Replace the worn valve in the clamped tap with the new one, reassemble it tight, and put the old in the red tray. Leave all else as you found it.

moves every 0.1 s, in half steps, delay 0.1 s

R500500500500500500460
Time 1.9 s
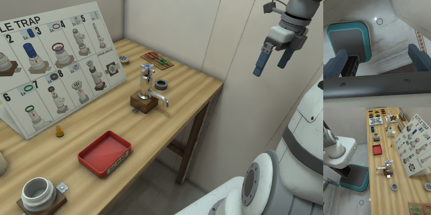C541 R590575390500600500585500553110e563472313

R490500501500500500460
R476500500500498500460
R448500502500492500460
R416500503500486500460
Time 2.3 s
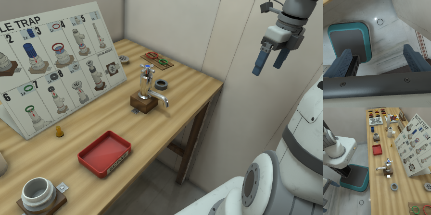C541 R587575390500600500584500554088e563472313

R392500505500476500468
R378502504500464500500
R374502505500452502500
R372502505500444502500
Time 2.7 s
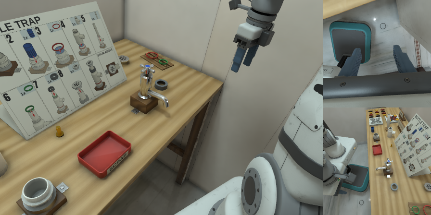C541 R565576391501600500572500570053e557471311

R372502505500434502500
R372502505500426502500
R372502505500426502500
R372502507500432502500
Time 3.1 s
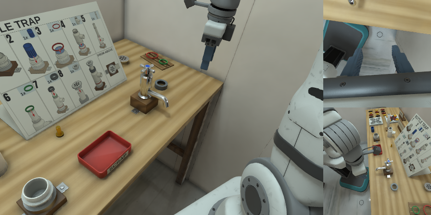C541 R540576392501600500533500595052e551472312

R370502505500442502500
R370502507500450502500
R380502504500462502500
R396502505500472502500
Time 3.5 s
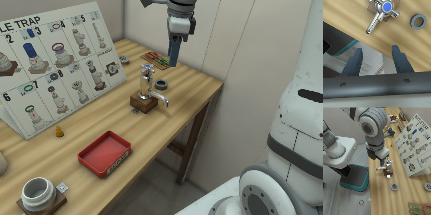C541 R514576393501600500494500600052e544473316

R422502503500482502500
R450500502
R476500502
hold
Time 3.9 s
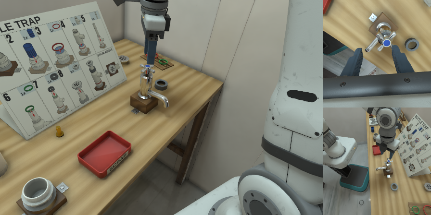C541 R500577394500600500483500599052e537476320

R498500500
hold
hold
R503508508
R506522522
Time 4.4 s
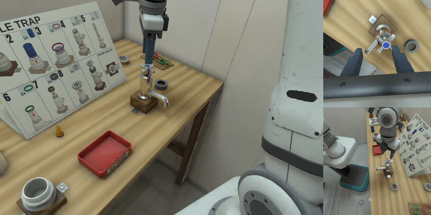C541 R499577394500600500484500599052e537476320

R504544528
R502562524
R501562514
R503544506
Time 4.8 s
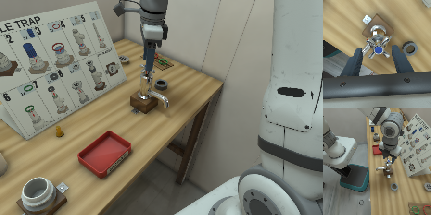C541 R500586398500600500484500599052e535479326

R502524502
hold
hold
hold
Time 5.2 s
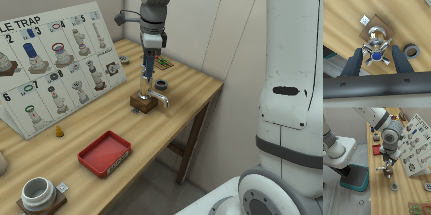C541 R500591399500600500484500599052e533480330

hold
R500500498500500500460
R500502500500500500460
R500502500500500500460
hold
R500500500500500500460
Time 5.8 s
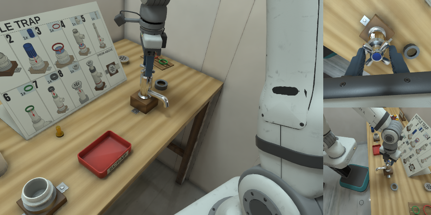C541 R500591399500600500484500599038e533481330

R500500500500500500465
R500498500
R500492500
R500482500
R500472500
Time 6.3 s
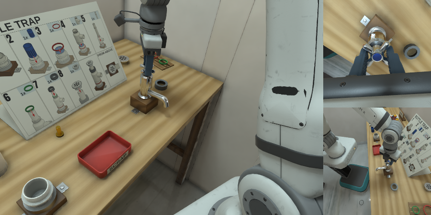C541 R500591399500600499484501599032e533481330

R500462500502500500500
R500464500
R500472500
R500476500
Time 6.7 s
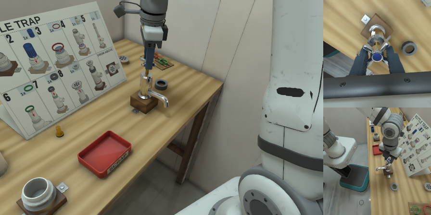C541 R500585399500600500484500599032e534479327

R500478498
R500488498
hold
hold
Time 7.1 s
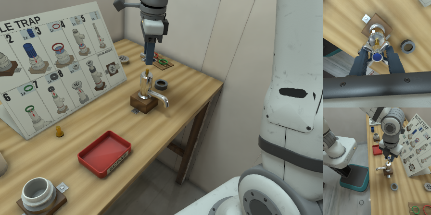C541 R500582399500600500484500599032e535478326

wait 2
R502482496500504500500
R503466486500510500500
R502454450500526500500
R497464414500544500500
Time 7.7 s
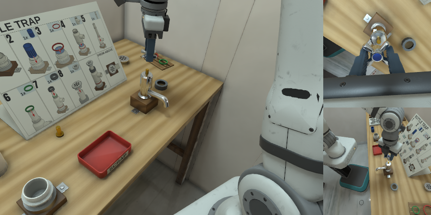C541 R500577397500600500489500599032e536477323

R475496396500570500500
R453536402498592500500
R438580431498606500500
R440608455498614500500
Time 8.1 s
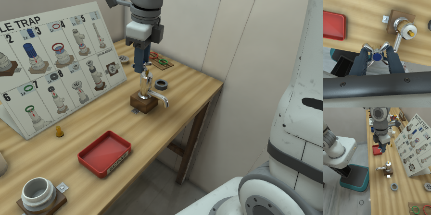C541 R494579377500600501540499592032e539473311

R452626474498618502500
R465632487500618502500
R477634494500610502500
R488630497500598502500
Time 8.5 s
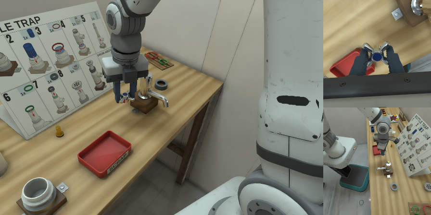C541 R485604373501600500594499534032e527478320

R494604499500578502500
R498574500500556500500
R500544500500532500500
R502528500500514500500
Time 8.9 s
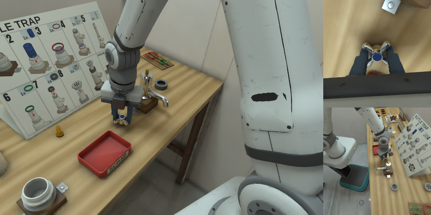C541 R484624372500600500599500485032e517487332

R502512500
hold
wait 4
R500502500500500500524
hold
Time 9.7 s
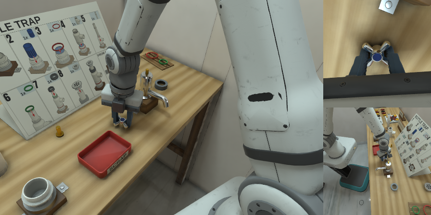C541 R484626372500600500598500482032e515489334

hold
hold
hold
hold
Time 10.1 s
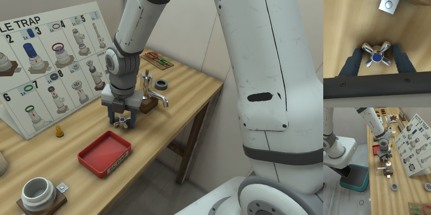C541 R484626372500600500598500481056e515489334

R500492500
R500474500
R500446500500508500500
R502410502500528500500
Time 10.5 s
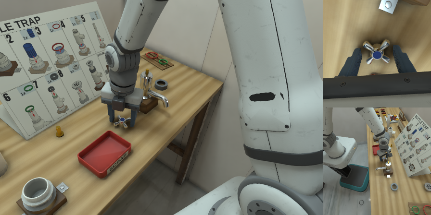C541 R484623372500600500598500481056e516488333

R505382510500554500500
R512370519500586500500
R521374536500608500500
R535388557498616500500
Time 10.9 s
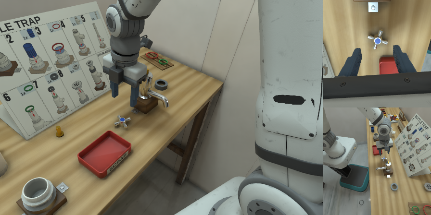C541 R485600375500600500580500440056e526479322

R549412580498618500500
R561448599500618500500
R558488595500618500500
R542526571500618500500
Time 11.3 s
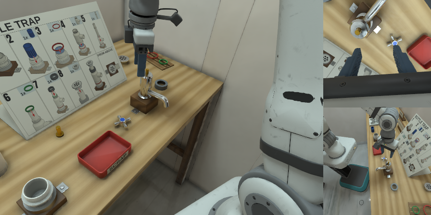C541 R496584392500600500510500401056e534477321

R523554538500616500500
R509570515500610498500
R502566504500592498500
R500548500500560500500
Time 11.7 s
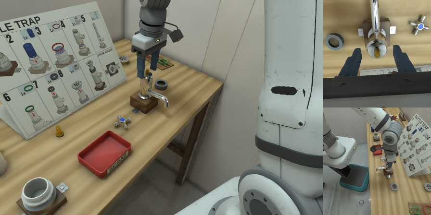C541 R500595399500600499436500423056e533481331

R500528498502530500500
hold
R500502500500502500500
hold
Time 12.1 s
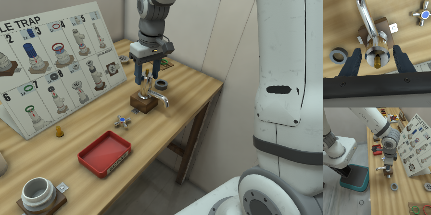C541 R500600399500600500422500437056e531483334

R500500500
R500500500500500500460
R500500500500500500460
R500500500500500500460
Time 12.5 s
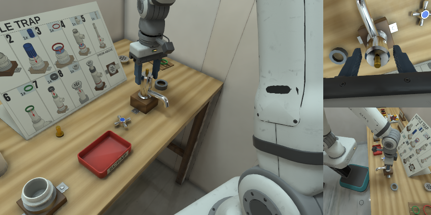C541 R500600399500600500422500437055e531483334

R500500498500500500460
R500500498500500500460
R502500500500500500490
R502500500500478500490
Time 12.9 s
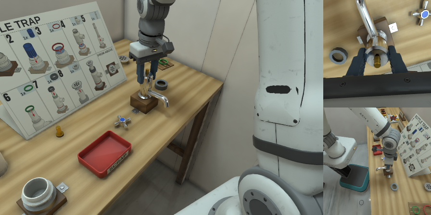C541 R500600399500600500422500437039e531483334

R500500500500436500490
R500500500502398500500
R502500500502382500500
R502500500502380500500
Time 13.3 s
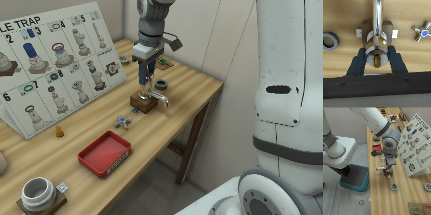C541 R500600399500600500461500408039e531483334

R502500500502382500500
R502500500502382500500
R502500500502380500500
R502500500502380500500
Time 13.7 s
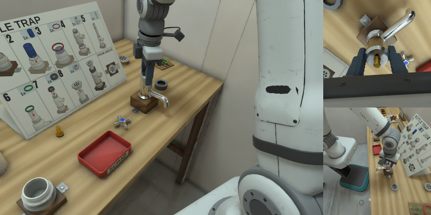C541 R500600399500600500541499409039e531483334

R500500500502380500500
R500500500502382502500
R500500500500382502500
R500500500500382502500
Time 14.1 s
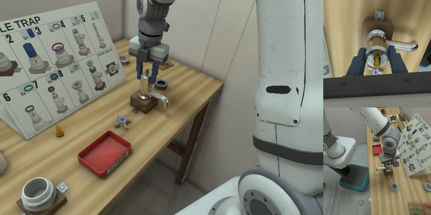C541 R500600399501600500595499469039e531483334

R500500500500380502500
R500500500500380502500
R500500500500380502500
R500500500500382502500
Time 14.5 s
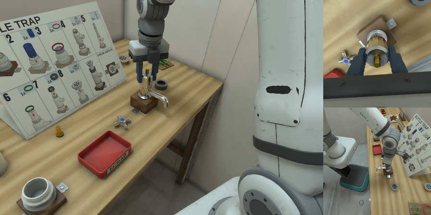C541 R500600399501600500587499550039e531483334

R500500500500382502500
R500500500500382502500
R500500500500380500500
R500500500500380500500
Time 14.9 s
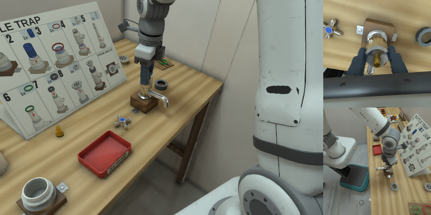C541 R500600399501600500522500598039e531483334

R500500500500380500500
R500500500500382500500
R500500500500382500500
R500500500500382500500
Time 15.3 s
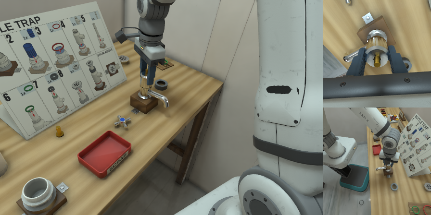C541 R500600399500600500442500582039e531483334

R500500500500380500500
R500500500500380500500
R500500500500380500500
R500500500500402500500
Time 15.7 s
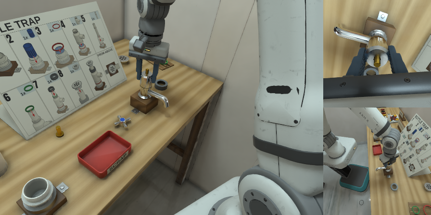C541 R500600399500600500401500512039e531483334

R500500500500446500500
hold
hold
R500500500500500500510
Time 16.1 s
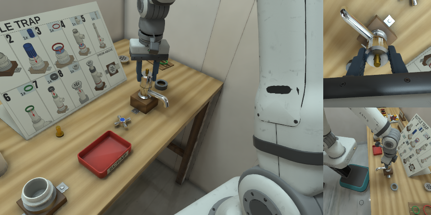C541 R500600399500600500402500478039e531483334

R500500500500500500509
hold
hold
R500498500500506500500
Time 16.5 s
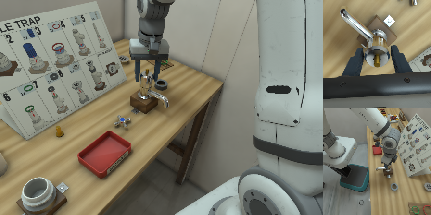C541 R500600399500600500403500478048e531483334

R500498500500542500500
R500500500500584500500
R502500500500610500500
R502500500500616500500
